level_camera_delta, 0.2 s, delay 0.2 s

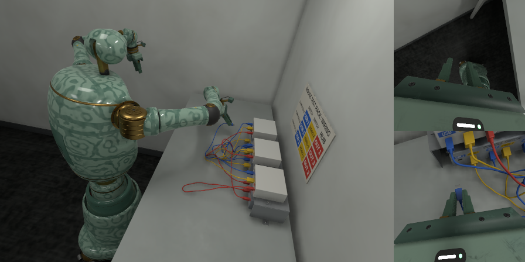R 241 702 1028, 59 79 -13, -19 -2 -98, 15. L -333 541 1319, 13 98 12, 66 0 -75, 33. Base. Camera 793, 4 60 80, 100 -7 0

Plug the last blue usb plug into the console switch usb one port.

R568547471502500499485 L500500499 B500500500
